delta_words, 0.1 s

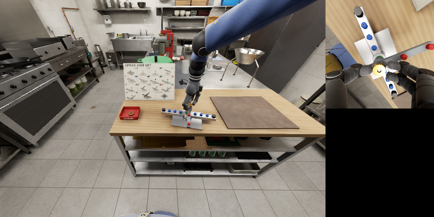R 167 432 528, 0 100 -1, 61 0 80, 32, tips 0 -28 159, 15 27 160, -15 26 161. Base. Camera 1409, 0 65 76, 100 0 0

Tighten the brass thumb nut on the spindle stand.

R right 0 tipaway 0 close 6t500500500i500495500m500494500 B500500500
